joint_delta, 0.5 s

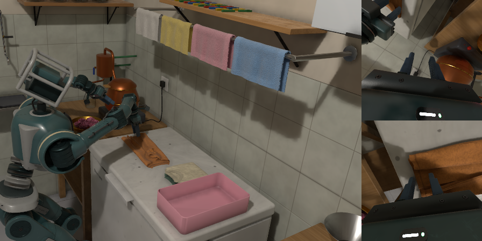R joints 103 -19 -106 41 -77 81 61, 552 127 34, 21 -2 -98, -5 -100 1, 36. L joints 143 79 -122 130 -106 65 -104, 464 299 165, 76 -8 -65, -19 92 -33, 38. Torso joints 261. Base. Camera -292 -1583 927, 51 77 -39, 85 -52 8

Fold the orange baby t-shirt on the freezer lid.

R487514492528492479521500
